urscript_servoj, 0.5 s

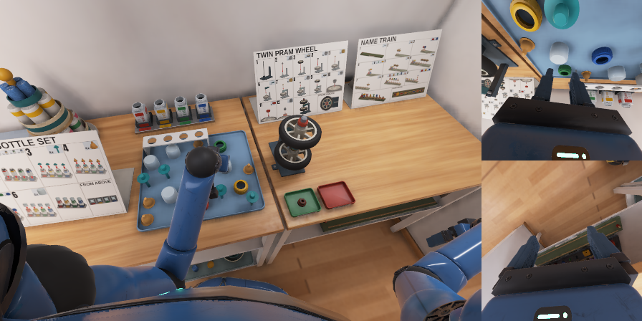R joints 56 27 78 0 -105 -56, 367 -642 772, 0 0 -100, 0 100 0, 94. L joints -15 3 131 -10 -100 12, 505 138 906, 57 1 -82, -2 100 1, 34. Torso joints 594. Base. Head 7 55. Camera 102 9 1509, 57 7 -82, 12 -99 0
servoj([0.9788, 0.4701, 1.3569, -0.0006, -1.8274, -0.9788]) # right
rq_move(0) # right
servoj([-0.2659, 0.0454, 2.2865, -0.1671, -1.7424, 0.2037]) # left
rq_move(163) # left
set_torso([0.594])
set_base([0.000, 0.000, 0.0000])
set_head([0.1235, 0.9586])

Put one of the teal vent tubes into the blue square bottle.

servoj([-0.5859, -0.0201, 2.3781, -0.2422, -1.7816, 0.2949]) # left
set_base([0.000, 0.000, -0.0003])
